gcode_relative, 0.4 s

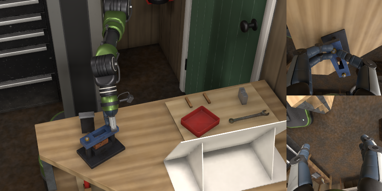R 661 -198 185, 0 0 -100, 100 0 0, 126, tips 0 -75 146, 12 74 147, -12 74 147. L 543 242 100, -1 0 -100, 95 32 -1, 7, tips 0 13 129, 12 -11 130, -12 -11 130. Base. Camera 1667 448 1285, -74 -6 -67, -8 100 0

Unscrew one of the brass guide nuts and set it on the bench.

T1 G91 G1 X-0.3 Y0.1 Z0.2
T2 G91 G1 X-0.1 Y-0.1 Z-3.1 A0.0 B-0.1 C-0.7 S0.0
T2 M100 (thumb) 0.0 -2.0 -0.9
T2 M100 (index) 0.0 1.1 -0.5
T2 M100 (middle) 0.0 1.9 -0.5
